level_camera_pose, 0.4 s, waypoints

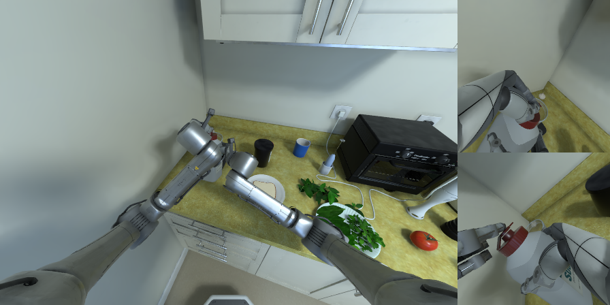R -91 457 537, -92 25 31, 38 31 87, 99, tips 10 -2 134, 24 114 132, 4 111 135, -12 112 132. L -78 363 560, 50 58 64, 79 1 -62, 0, tips 19 -49 130, 18 -57 136, 7 -49 68, -11 -47 60. Base. Head 0 41. Camera 654, 0 66 75, 100 0 0
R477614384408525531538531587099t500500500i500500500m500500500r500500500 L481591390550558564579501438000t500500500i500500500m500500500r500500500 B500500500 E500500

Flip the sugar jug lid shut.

R477613384408525531538531587083t500537500i499481504m503489501r502494501 L479588391550559564579500438000t504482492i505529485m500502508r500502507
